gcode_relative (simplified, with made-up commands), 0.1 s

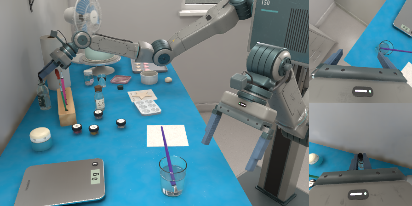R 868 -573 150, 82 -11 -57, -15 -99 -2, 14. L 732 240 177, 48 0 -88, 0 -100 0, 110. Camera 1172 546 542, -55 -71 -44, -79 61 0

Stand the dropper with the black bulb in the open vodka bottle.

T1 G91 G1 X0.0 Y0.0 Z0.0 A0.0 B0.0 C0.0 S30.0
